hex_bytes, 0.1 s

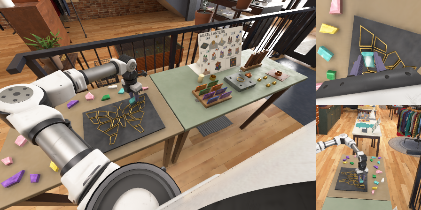R -139 513 490, 0 100 -1, 79 0 -62, 31. Base. Camera 574, 0 76 65, 100 0 0

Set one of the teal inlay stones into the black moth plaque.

7FD7FE8258007FF80CD3F800800800
